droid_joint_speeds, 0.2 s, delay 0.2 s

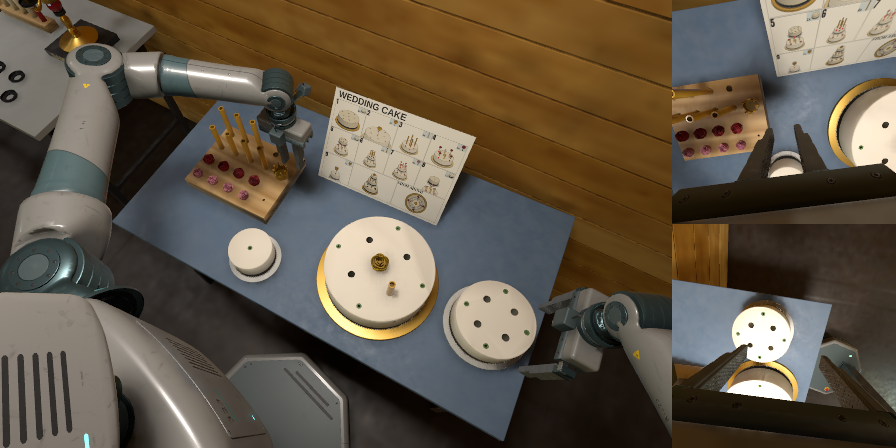R joints 108 54 -123 100 -75 67 -66, 592 -344 297, -4 14 -99, -97 -26 0, 128. L joints 86 57 -101 101 85 -76 60, 586 371 231, 0 -1 -100, 26 -97 1, 36. Torso joints 781. Base. Camera 231 -172 1116, 30 33 -90, 69 -72 -3

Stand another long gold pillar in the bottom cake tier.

[0.02, 0.00, 0.01, 0.00, 0.01, 0.02, 0.00, 0.00, 0.01, 0.14, -0.05, -0.52, 0.15, 0.06, -0.68, 0.72, -0.011, 0.000, 0.000, 0.00]
